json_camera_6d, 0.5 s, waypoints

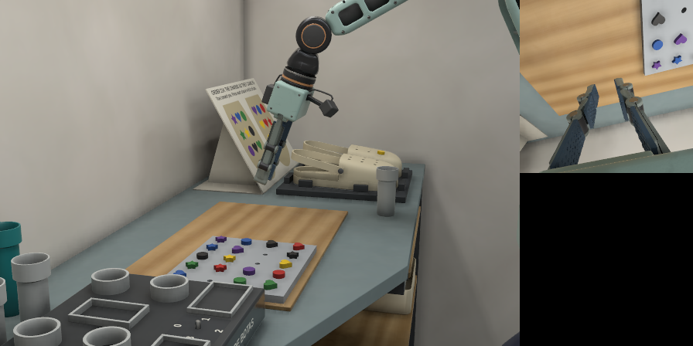R 12 -5 1265, -31 90 30, -28 21 -93, 30. Base. Camera 401, 0 -98 -21
{"arm": {"position": [0.012, -0.005, 1.265], "rotation": [0.905, 0.380, -0.190, -0.285, 0.212, -0.935], "gripper": 0.030}, "base": [0.000, 0.000, 0.000]}

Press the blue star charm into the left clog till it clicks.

{"arm": {"position": [-0.081, 0.069, 1.149], "rotation": [0.909, 0.364, -0.202, -0.289, 0.202, -0.936], "gripper": 0.030}, "base": [0.000, 0.000, 0.000]}
